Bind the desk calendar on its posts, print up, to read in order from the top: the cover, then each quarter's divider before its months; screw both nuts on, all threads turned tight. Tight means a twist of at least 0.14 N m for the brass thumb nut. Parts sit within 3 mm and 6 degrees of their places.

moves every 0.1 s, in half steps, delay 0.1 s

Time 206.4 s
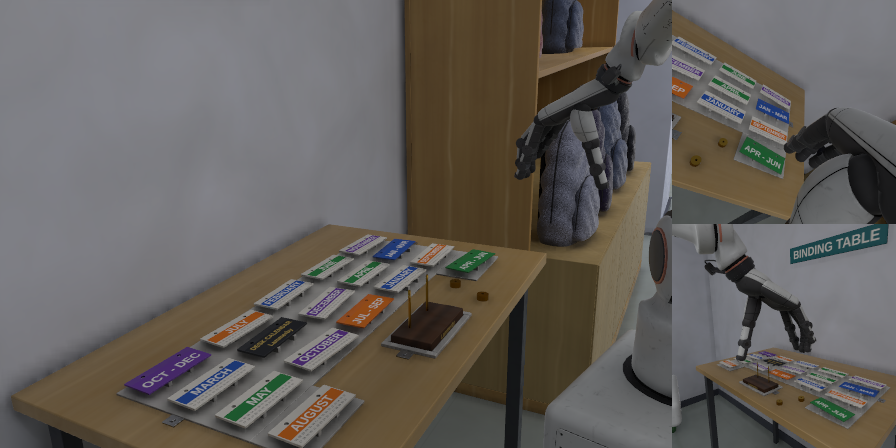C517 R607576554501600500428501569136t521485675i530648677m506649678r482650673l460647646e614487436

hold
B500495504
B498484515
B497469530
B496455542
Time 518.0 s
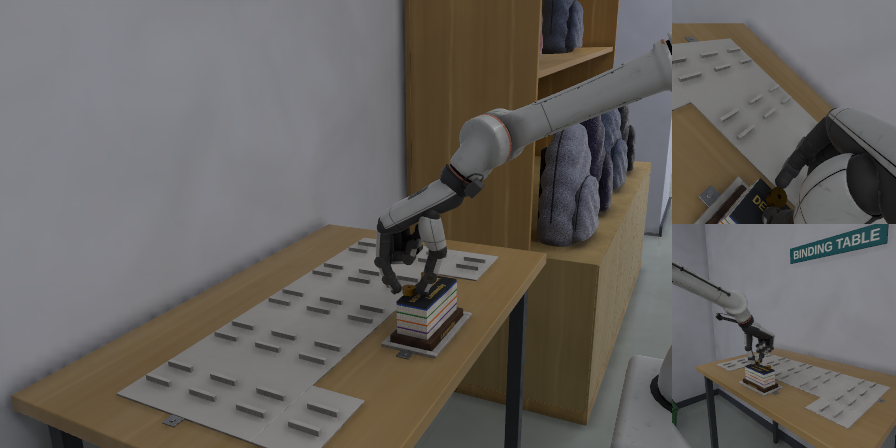C517 R526611508500600500405500530012t519543676i525590677m509563600r486558589l470557580e648513460

Rt491509500i508492500
Rt500509499i500492499
Rt507509499i496491498
Rt508509499i495491498
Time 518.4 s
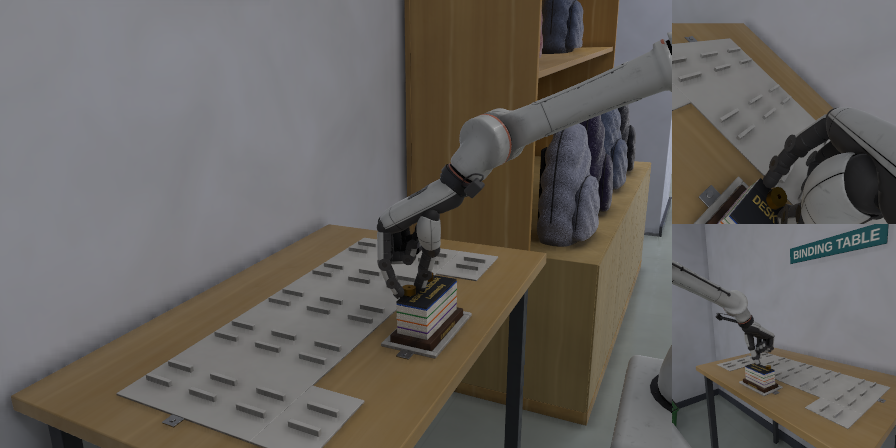C517 R526611508500600500405500530000t504553676i539581678m509563600r486558589l470557580e648513460

Rt508504500i496494499
Rt508504499i496495498
Rt509503499i495496498
Rt511503498i494496497
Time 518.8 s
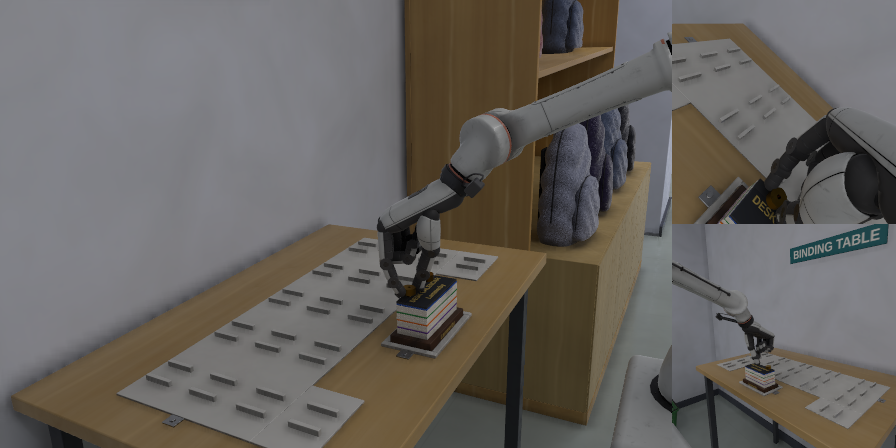C517 R526611508500600500405500530000t507553676i536580678m509563600r486558589l470557580e648513460

Rt513504498i493496497
Rt513505498i492495497
Rt513507498i493493497
Rt511508498
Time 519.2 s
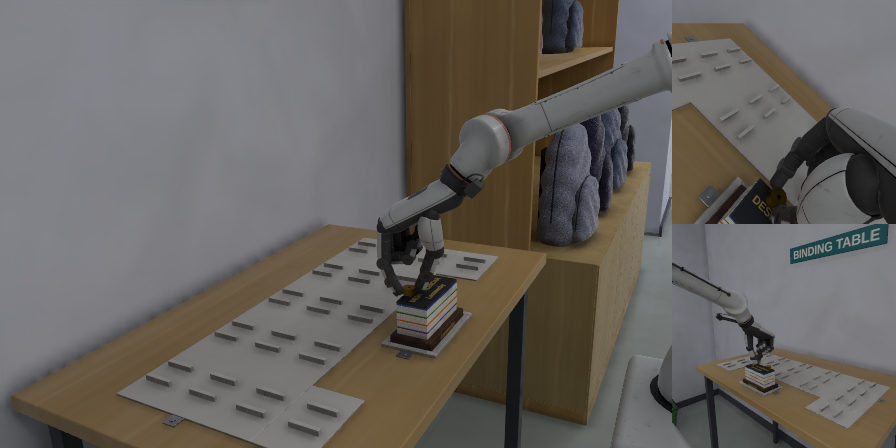C517 R526611508500600500405500530005t514548676i528585678m509563600r486558589l470557580e647513460

Ri499492498
Rt503498500i499502500
R500498498t502495500i499505500
Rt500495500i500504500
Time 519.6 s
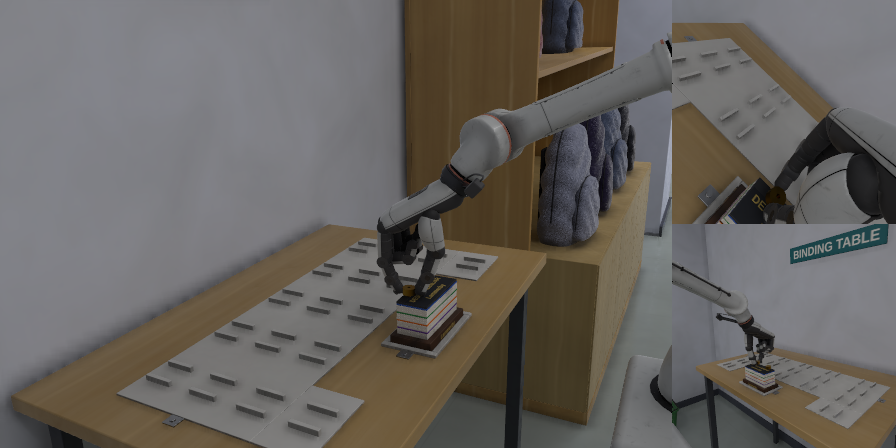C517 R526611508500600500405500530007t522547677i523586678m509563600r486558589l470557580e647513460

Rt492498500i506502500
Rt485503500i513497500
Rt482508500i516493500
Rt488509500i511492500
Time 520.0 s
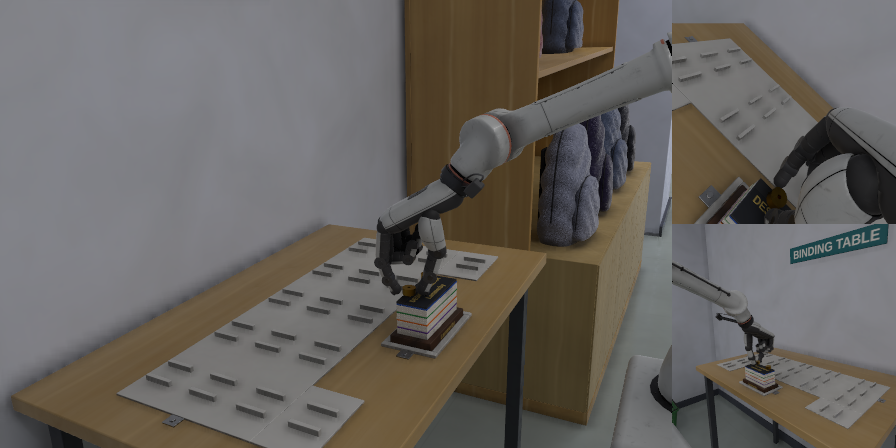C517 R526611508500600500405500530012t515543677i529590678m509563600r486558589l470557580e648513460

Rt497509499i504492499
Rt505510499i497491498
Rt508510499i495490498
Rt508505500i496494499
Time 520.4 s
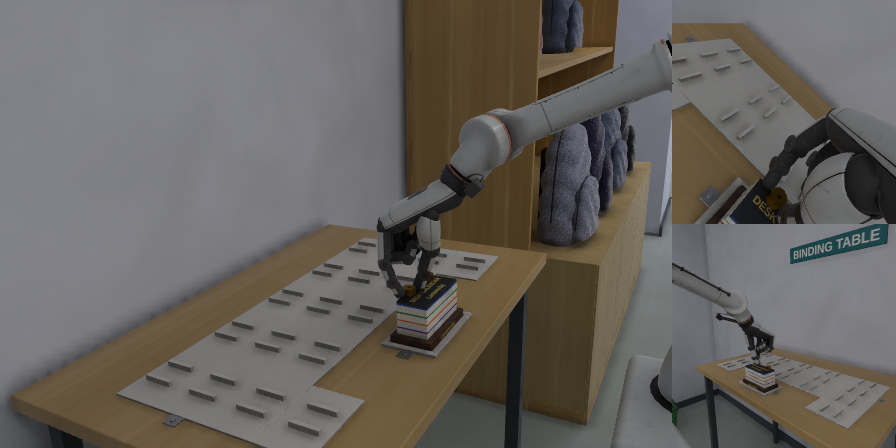C517 R526611508500600500405500530000t506554676i538579677m509563600r486558589l470557580e647513460

Ri496496499
Rt508503499i495497498
Rt510503498i494497497
Rt511504498i493496497
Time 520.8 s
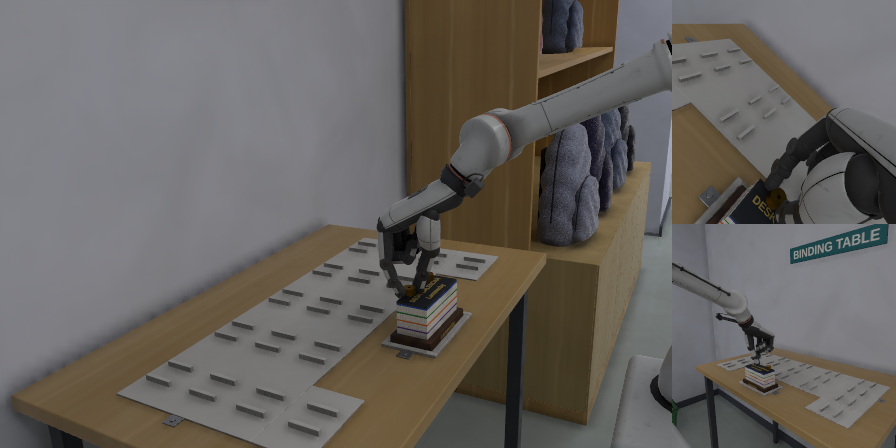C517 R526611508500600500405500530000t508553677i535580678m509563600r486558589l470557580e648513460

Rt512505498i493496498
Rt512506498i493494498
Rt512508498i495493498
hold
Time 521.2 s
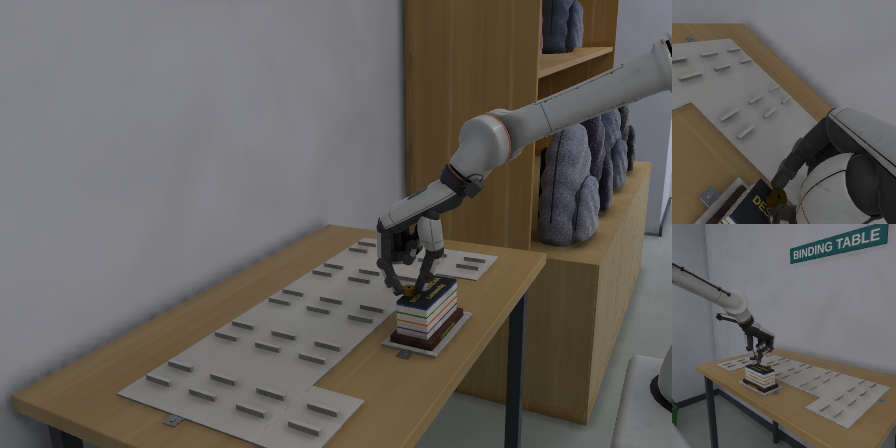C517 R526611508500600500405500530005t516547677i526585678m509563600r486558589l470557580e647513460

Rt505500500i498501500
Rt503497499i499504500
Rt502496499i499505499
Rt496498499i504503499
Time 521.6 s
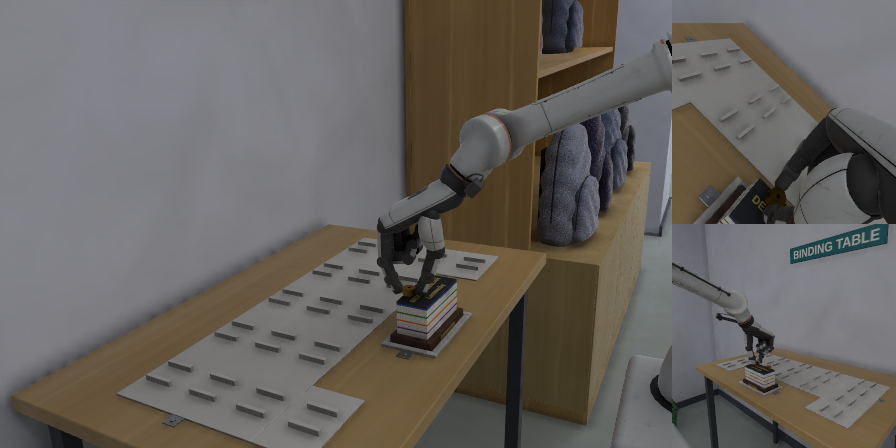C517 R526611508500600500405500530009t522545677i522587678m509563600r486558589l470557580e648513460

Rt488501500i511500500
Rt483506500i516494500
Rt484509500i514492500
Rt493509500i506491500
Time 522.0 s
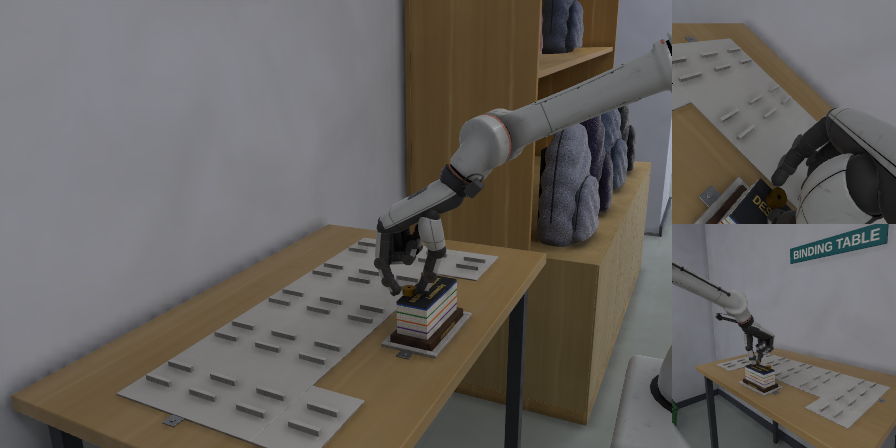C517 R526611508500600500405500530010t512544676i533589678m509563600r486558589l470557580e648513460

Rt502509500i499491499
Rt508510499i495490498
Rt508506499i495493498
Rt508505499i496495498
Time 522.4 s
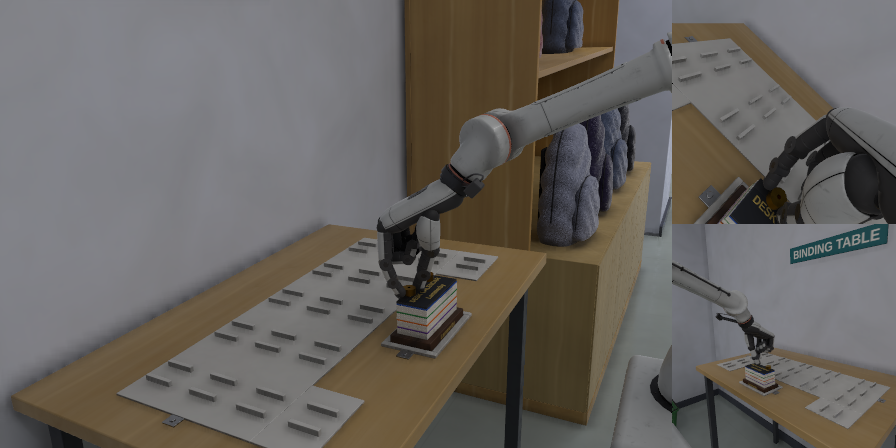C517 R526611508500600500405500530000t506553677i538579678m509563600r486558589l470557580e647513460

Rt508504499i495495498
Rt510504499i495496498
Rt511504499i493496498
Rt512505498i493495497
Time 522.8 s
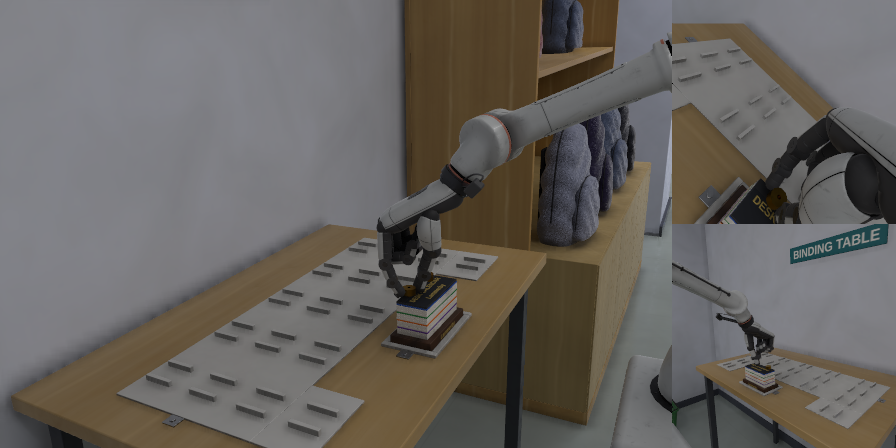C517 R526611508500600500405500530000t508551676i534582678m509563600r486558589l470557580e647513460

Rt512506498i493494497
Rt511507497i494493497
Rt510508498
Rt505500500i497501500
